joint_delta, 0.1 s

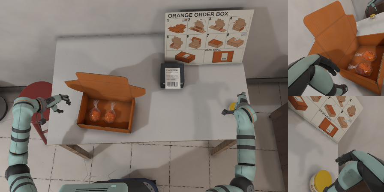R joints 17 62 5 81 65 -69 40, 520 -585 80, 6 -3 -100, 91 -40 7, 81, tips 13 -7 104, 18 86 105, 4 86 105. L joints 36 39 1 101 103 -106 26, 517 230 157, -10 -25 -96, -78 62 -8, 33, tips 13 -17 104, 18 -62 106, 4 -62 105. Torso joints 228. Base. Camera 130 -152 1326, 34 1 -94, -4 -100 -3

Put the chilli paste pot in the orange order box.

R498476488475470541478499t500500500i500500500m500500500 L500500500500500500500499t500500500i500500500m500500501 B500500500
